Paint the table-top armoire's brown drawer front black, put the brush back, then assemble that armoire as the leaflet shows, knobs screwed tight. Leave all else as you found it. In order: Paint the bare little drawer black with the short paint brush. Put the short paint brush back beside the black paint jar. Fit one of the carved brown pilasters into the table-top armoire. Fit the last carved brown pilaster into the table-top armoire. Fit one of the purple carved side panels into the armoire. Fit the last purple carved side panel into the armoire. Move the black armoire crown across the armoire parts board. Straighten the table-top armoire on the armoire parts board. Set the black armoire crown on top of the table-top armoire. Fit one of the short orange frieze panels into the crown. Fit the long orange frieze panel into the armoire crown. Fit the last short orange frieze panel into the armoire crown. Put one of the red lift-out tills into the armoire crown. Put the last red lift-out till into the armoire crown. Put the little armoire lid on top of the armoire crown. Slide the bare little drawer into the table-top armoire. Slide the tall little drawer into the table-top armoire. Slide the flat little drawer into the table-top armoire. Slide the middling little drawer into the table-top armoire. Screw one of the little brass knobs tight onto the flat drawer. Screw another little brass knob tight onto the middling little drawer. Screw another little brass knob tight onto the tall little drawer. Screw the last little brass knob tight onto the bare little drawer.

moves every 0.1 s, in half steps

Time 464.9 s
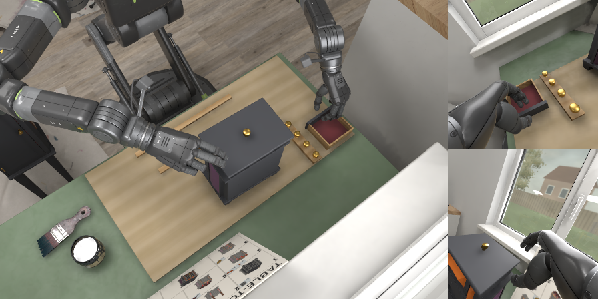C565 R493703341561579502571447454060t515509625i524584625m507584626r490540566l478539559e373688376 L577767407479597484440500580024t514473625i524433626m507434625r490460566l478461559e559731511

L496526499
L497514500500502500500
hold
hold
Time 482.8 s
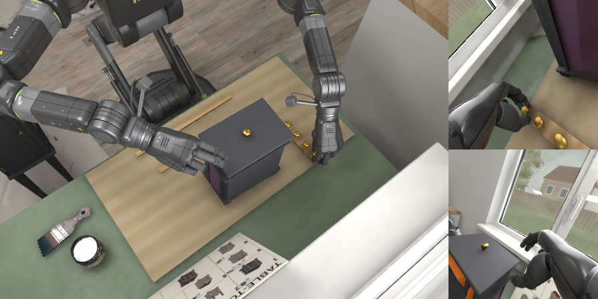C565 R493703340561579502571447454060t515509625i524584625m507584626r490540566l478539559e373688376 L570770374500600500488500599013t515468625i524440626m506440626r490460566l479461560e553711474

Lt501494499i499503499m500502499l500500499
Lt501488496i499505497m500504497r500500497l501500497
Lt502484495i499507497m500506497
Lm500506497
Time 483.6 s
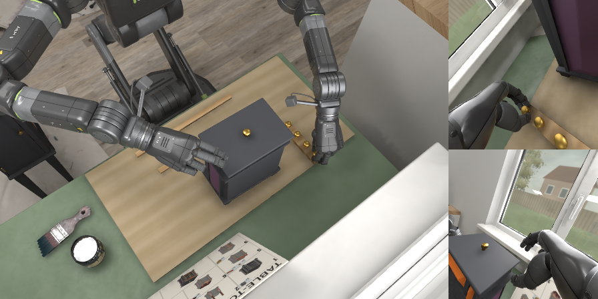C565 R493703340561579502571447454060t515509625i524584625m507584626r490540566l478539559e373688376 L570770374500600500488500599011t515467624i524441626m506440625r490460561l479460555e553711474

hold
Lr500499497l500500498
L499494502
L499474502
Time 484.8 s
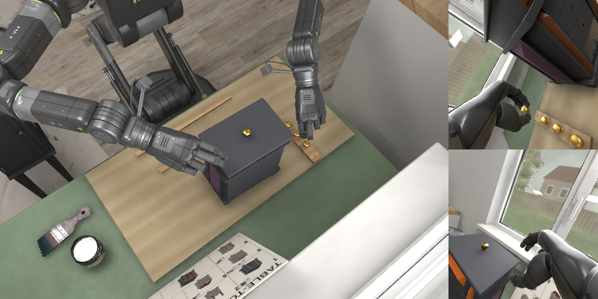C565 R493703341561579502571447454060t515509625i524584625m507584626r490540566l478539559e373688376 L559750384530592474510524596011t515467624i524441626m506440625r490457556l478458551e565707496

L420480555467526455500e508536566
L417482553468524453500
L415482549466522452500
L409482544466522452500
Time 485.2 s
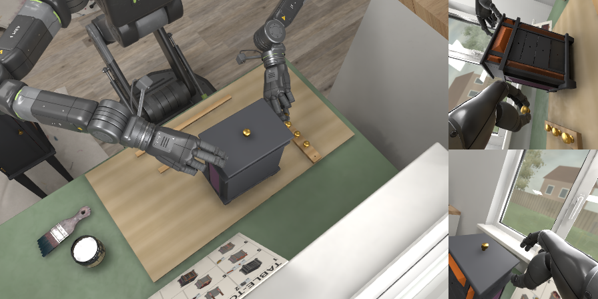C565 R493703341561579502571447454060t515509625i524584625m507584626r490540566l478539559e373688376 L542745393550568447537539584011t515467624i524441626m506440625r490457556l478458551e566716509

L403484535466522452500
L396482521465520451500e472562497
L391478505464518452500e468562476
L390474479464516455500e460558450
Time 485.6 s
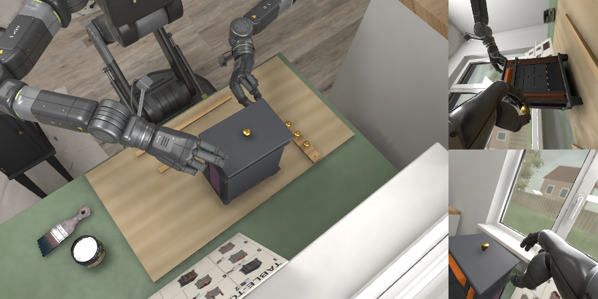C565 R493703341561579502571447454060t515509625i524584625m507584626r490540566l478539559e374688375 L521740398558532426562541567011t515467624i524441626m506440625r490457556l478458551e560729509

L395472456469514459500e454550428
L414472437475512466500e457532417
L439476428483508477500e463516419
L468480436490504487500
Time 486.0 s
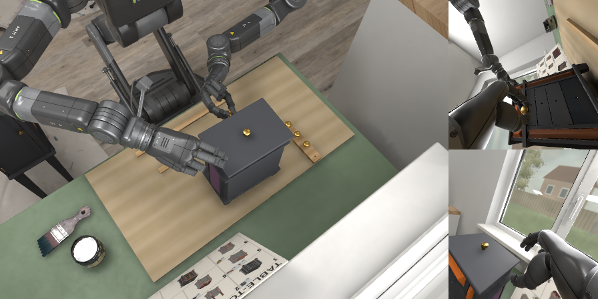C565 R493703340561579502571447453060t515509625i524584625m507584626r490540566l478539559e374688375 L503733385556504417576536554011t515467624i524441626m506440625r490457556l478458551e551737493

L491486453495502494500
L503492477
hold
hold
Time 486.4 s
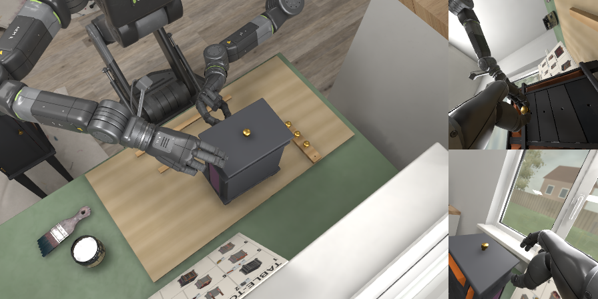C565 R493703340561579502571447454060t515509625i524584625m507584626r490540566l478539559e374688375 L502732378556500417578535552011t515467624i524441626m506440625r490457556l478458551e549736488

hold
hold
Lt501487496l501501501
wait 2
Li499508497l501501501
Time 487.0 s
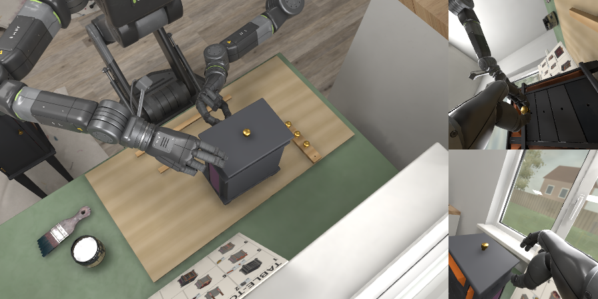C565 R493703340561579502571447453060t515509625i524584625m507584626r490540566l478539559e373688375 L502732378556500417578535552011t515467624i524441626m506440625r490457556l479459552e549736488

hold
Ll501501501
hold
hold
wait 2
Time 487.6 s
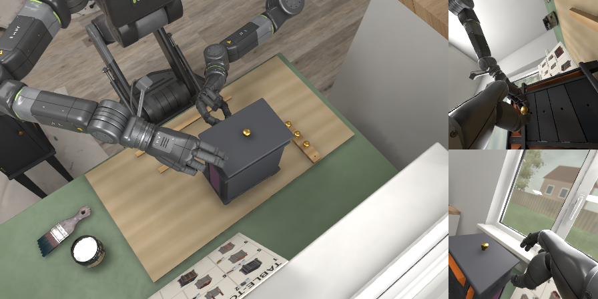C565 R493703340561579502571447453060t515509625i524584625m507584626r490540566l478539559e374688375 L502732378556500417578535552011t515467624i524441625m506440625r490457556l479461552e549736488

L504504498498500499500
L508508493498498499500
L509506492
L508500493
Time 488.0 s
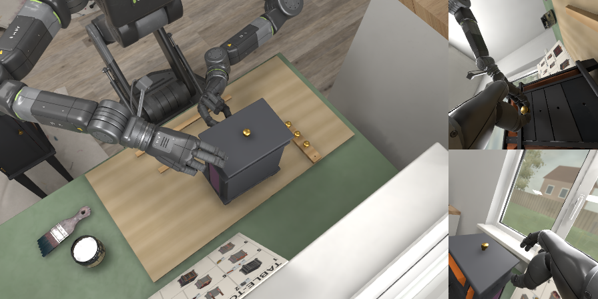C565 R493703340561579502571447453060t515509625i524584625m507584626r490540566l478539559e374688375 L503733377556500417578534553011t515467624i524441625m506440625r490457556l479461552e548737488

L505498496
hold
hold
hold
L500498503
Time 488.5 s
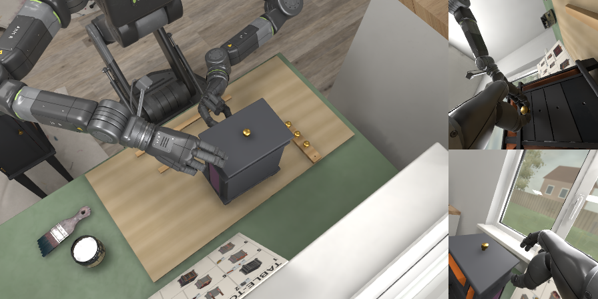C565 R493703340561579502571447454060t515509625i524584625m507584626r490540566l478539559e374688375 L503733376556499417578534553011t515467624i524442625m506441625r490457556l479461552e548737488

L501496506
L503496502
L504496498
hold
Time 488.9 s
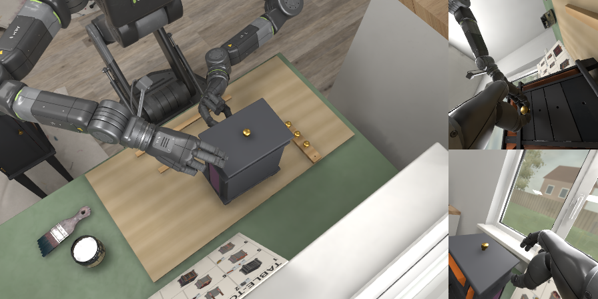C565 R493703341561579502571447454060t515509625i524584625m507584626r490540566l478539559e374688375 L504733376556500417578534553011t515467624i524442625m506441625r490457556l479461552e548737488

hold
L504498498
hold
hold
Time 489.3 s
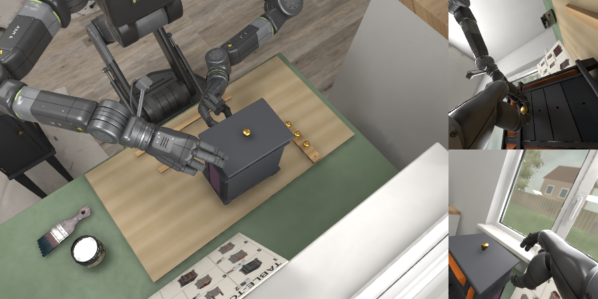C565 R493703340561579502571447454060t515509625i524584625m507584626r490540566l478539559e374688375 L504733376556499417578534553011t515467624i524442625m506441625r490457556l479461552e548737488

L499494504
L498492509
L498492506
L502492501
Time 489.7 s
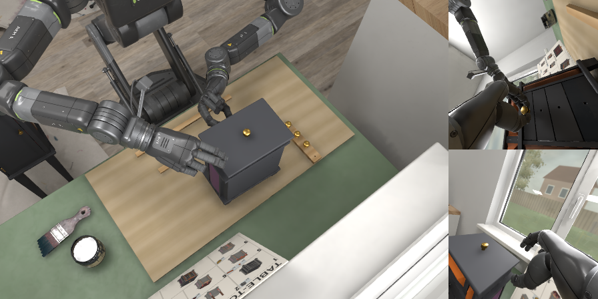C565 R493703340561579502571447453060t515509625i524584625m507584626r490540566l478539559e374688375 L503733377556499417578534553011t515467624i524442625m506441625r490457556l479461552e549737488

L504492498
L505496496
hold
hold
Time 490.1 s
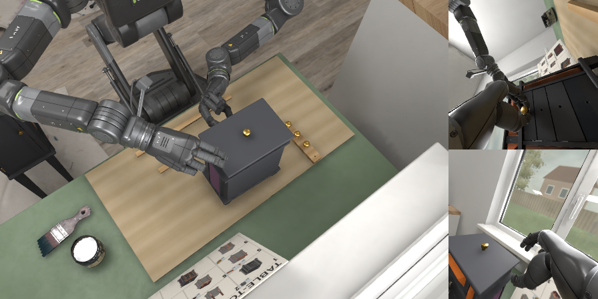C565 R493703340561579502571447454060t515509625i524584625m507584626r490540566l478539559e374688375 L504732376556499417578534553011t515467624i524442625m506441625r490457556l479461552e549736487

hold
hold
L500498503523502467500e530438480
L498496503547504435500
L500494503560502415500e541332436
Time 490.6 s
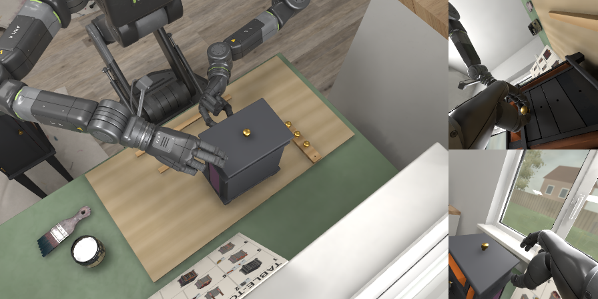C565 R493703340561579502571447454060t515509625i524584625m507584626r490540566l478539559e374688375 L504732376555499417583507555011t515467624i524442625m506441625r490457556l479461552e554724483

L499498504561500413500
L499498504563500410500e482318418
L498498503565500408500
L500496503563500410500
